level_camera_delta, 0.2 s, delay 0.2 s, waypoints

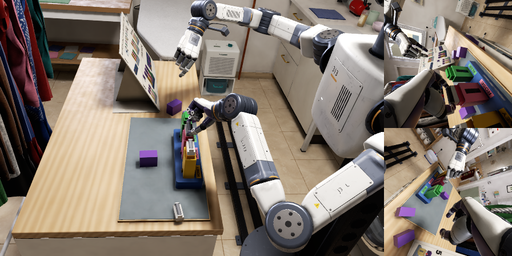R 13 568 1036, -38 93 4, -2 3 -100, 18, tips 15 24 124, 15 70 125, 7 43 74, -10 41 66, -22 39 60. L 52 636 799, -60 80 -1, 12 7 -99, 26, tips 11 -19 124, 14 -74 125, 6 -45 63, -10 -43 56, -22 -42 51. Base. Camera 796, 5 62 78, 100 -9 0

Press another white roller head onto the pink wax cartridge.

R498501500500500500499t499501500i501500500m500500500r500500500l500500500 L500500500500501498501t500502500i499499500m500500500r500501500l501501501 B500500500
